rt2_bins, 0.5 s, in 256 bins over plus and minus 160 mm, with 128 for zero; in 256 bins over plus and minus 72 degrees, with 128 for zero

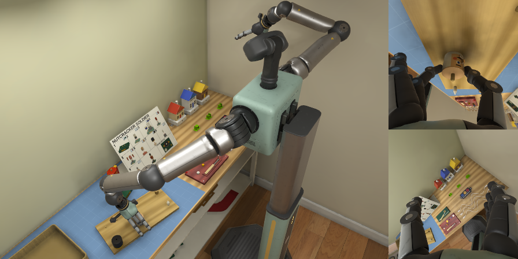R 402 -481 630, 63 -12 -77, -58 -73 -36, 126, tips 0 -75 145, 23 74 147, 0 74 147, -23 74 147. L 435 497 57, -14 -31 -94, 92 -39 -1, 37, tips 0 28 144, 23 -91 138, 0 -26 146, -23 -91 138. Base. Camera -367 1024 1366, 48 -60 -64, -80 -60 -4

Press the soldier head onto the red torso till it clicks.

0 128 128 128 128 128 128 0 128 128 128 128 128 128 128 128 128 128 128 128 136 127 149 132 130 141 209 128 128 128 128 134 131 128 128 128 128 136 132 128 128 128
